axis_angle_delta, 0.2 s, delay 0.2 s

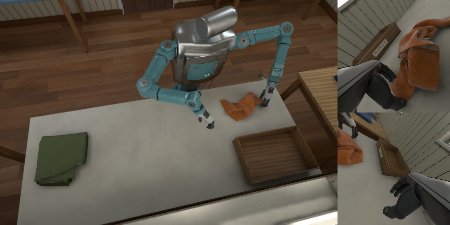R 558 -100 162, 0 0 -100, 70 71 0, 40, tips 15 19 125, 22 74 125, 4 74 125. L 408 408 16, 1 0 -100, -94 34 -1, 58, tips 14 -10 124, 21 -83 125, 4 -83 126. Base. Camera 958 -430 1208, -43 11 -89, 19 98 3

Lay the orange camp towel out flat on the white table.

right position: 0.1 0.0 0.0; gripper: 4.0; thumb: 0.0 0.0 0.0; index: 0.0 -0.1 0.0; middle: 0.0 0.0 0.0
left position: -0.3 0.1 -0.3; rotation: -0.88 -0.47 0.06 0.7; gripper: 4.4; thumb: 0.1 -0.5 0.0; index: 0.0 0.4 0.0; middle: 0.0 0.5 0.0
base: 0.0 0.0 0.0
